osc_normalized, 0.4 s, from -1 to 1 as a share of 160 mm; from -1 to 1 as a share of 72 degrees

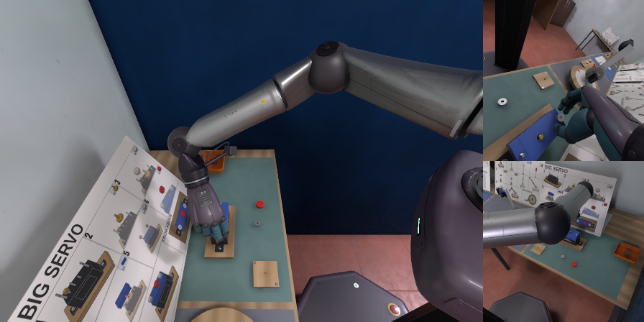R 503 192 92, 0 0 -100, -88 47 1, 26, tips 16 26 124, 24 67 125, 7 67 125, -10 40 64, -22 39 56. Base. Camera 257 384 616, 46 -57 -69, -79 -61 -3

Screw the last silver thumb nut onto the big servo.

[-0.027, -0.063, 0.114, -0.001, 0.001, 0.173, 0.46, 0.000, 0.000, 0.000, 0.000, 0.000, 0.000, 0.000, 0.000, 0.000, 0.000, 0.000, 0.000, -0.002, -0.005, 0.007, 0.000, 0.000, 0.000]
